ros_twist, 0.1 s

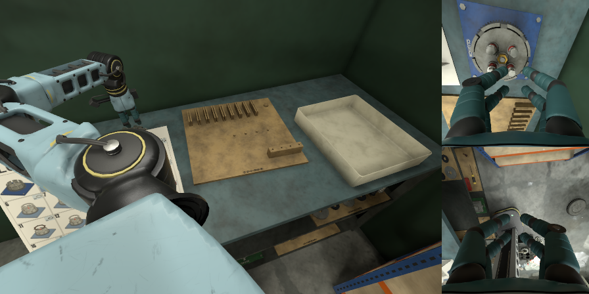R 434 -259 274, 0 0 -100, -30 -96 0, 15, tips 19 -16 131, 19 15 131, -19 16 131, -19 -16 131. L 118 719 144, 5 13 -99, 12 98 14, 21, tips 19 19 131, 19 -19 131, -19 -19 131, -19 19 131. Base. Head 58 49. Camera 92 68 640, 34 56 -75, 85 -52 0

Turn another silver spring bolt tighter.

right_twist: {linear: {x: 0.000, y: 0.000, z: 0.000}, angular: {x: 0.00, y: 0.00, z: 0.00}}
right_gripper: {position: 0.015}
right_thumb: {thumb_x: 0.000, thumb_y: 0.000, thumb_z: 0.000}
right_index: {index_x: 0.000, index_y: 0.000, index_z: 0.000}
right_middle: {middle_x: 0.000, middle_y: 0.000, middle_z: 0.000}
right_ring: {ring_x: 0.000, ring_y: 0.000, ring_z: 0.000}
left_twist: {linear: {x: 0.003, y: 0.010, z: -0.002}, angular: {x: 0.17, y: -0.42, z: 1.10}}
left_gripper: {position: 0.021}
left_thumb: {thumb_x: 0.000, thumb_y: 0.000, thumb_z: 0.000}
left_index: {index_x: 0.000, index_y: 0.000, index_z: 0.000}
left_middle: {middle_x: 0.000, middle_y: 0.000, middle_z: 0.000}
left_ring: {ring_x: 0.000, ring_y: 0.000, ring_z: 0.000}
cmd_vel: {linear: {x: 0.000, y: 0.000}, angular: {z: 0.00}}
head: {pan: 0.00, tilt: 0.00}
